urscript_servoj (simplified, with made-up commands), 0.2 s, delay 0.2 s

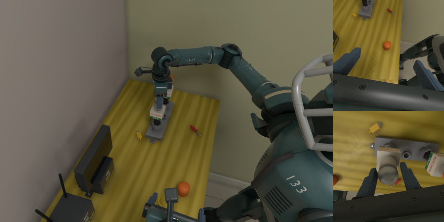R joints 91 70 -82 99 -88 99 23, 440 -389 1043, -1 0 -100, 10 -100 0, 47. L joints 60 42 -39 112 -67 87 -39, 376 78 1130, -20 -74 -65, -96 27 -2, 110. Torso joints 426. Base. Camera 446 324 1719, -4 -70 -71, -100 -3 8
right: servoj([1.5881, 1.2268, -1.4334, 1.7256, -1.5349, 1.7326, 0.4033])
right: rq_move(147)
left: servoj([1.0534, 0.7364, -0.6794, 1.9617, -1.1637, 1.5239, -0.6797])
left: rq_move(0)
set_torso([0.426])
set_base([0.000, 0.000, 0.0000])

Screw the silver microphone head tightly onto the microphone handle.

right: servoj([1.6107, 1.2274, -1.4552, 1.7285, -1.5317, 1.7264, -0.4752])
left: servoj([1.0581, 0.7352, -0.6784, 1.9603, -1.1613, 1.5261, -0.6762])
set_torso([0.424])
set_base([0.000, 0.000, 0.0001])
